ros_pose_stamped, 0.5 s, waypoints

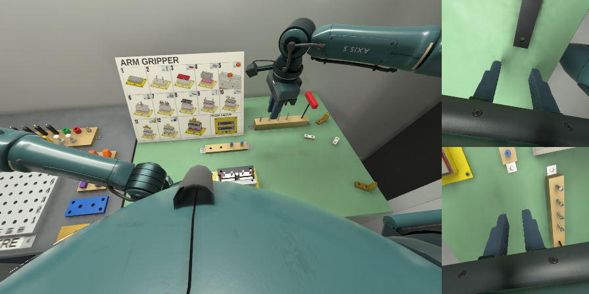R 479 -210 181, 0 0 -100, 100 0 0, 20. L 255 120 35, 0 0 -100, -100 -8 0, 40. Base. Head -6 55. Camera 101 -8 559, 57 -6 -82, -11 -99 0
right_pose: {position: {x: 0.4789, y: -0.2095, z: 0.1813}, orientation: {x: 0.708, y: 0.706, z: 0.001, w: 0.000}}
right_gripper: {position: 0.0202}
left_pose: {position: {x: 0.2551, y: 0.1199, z: 0.0345}, orientation: {x: -0.735, y: 0.678, z: 0.002, w: 0.001}}
left_gripper: {position: 0.0402}
base: {forward: 0.0000, left: 0.0000, turn_left: 0.000}
head: {pan: -0.108, tilt: 0.958}

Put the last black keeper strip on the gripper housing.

right_pose: {position: {x: 0.4792, y: -0.2096, z: 0.1816}, orientation: {x: 0.708, y: 0.706, z: 0.002, w: 0.000}}
left_pose: {position: {x: 0.2564, y: 0.0930, z: 0.0182}, orientation: {x: -0.746, y: 0.666, z: 0.002, w: 0.001}}
base: {forward: 0.0000, left: 0.0001, turn_left: 0.000}
head: {pan: -0.108, tilt: 0.957}
